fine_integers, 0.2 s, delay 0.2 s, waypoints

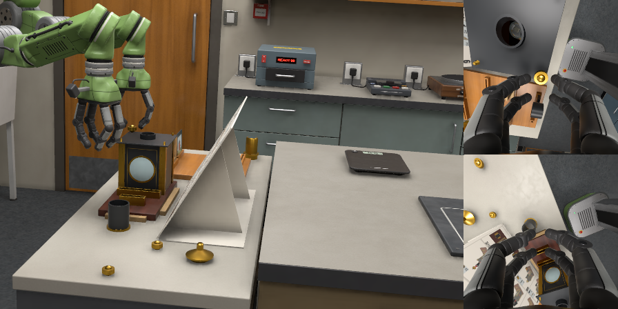R 458 -355 199, 0 0 -100, -91 42 0, 14, tips 18 -15 147, 18 15 147, -18 14 146, -18 -15 147. L 450 -12 175, 0 0 -100, -98 -17 0, 31, tips 19 23 147, 18 -24 147, -18 -23 147, -18 23 147. Base. Camera 863 -1706 543, -8 97 -25, 99 9 6
45762,-35473,19916,16897,-26449,-46,1386,1838,-1516,14675,1842,1470,14655,-1842,1446,14648,-1842,-1472,14661,45012,-1209,17513,-24035,20177,-15,3120,1885,2346,14656,1842,-2374,14690,-1842,-2332,14653,-1842,2309,14654,0,0,0

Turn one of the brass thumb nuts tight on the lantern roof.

45790,-35394,19971,16900,-26450,-35,1431,1839,-1533,14679,1842,1504,14667,-1842,1480,14659,-1842,-1507,14673,43757,-2139,17295,-30380,7831,26,3151,1886,2363,14652,1842,-2415,14686,-1842,-2264,14629,-1842,2325,14636,33,81,-2
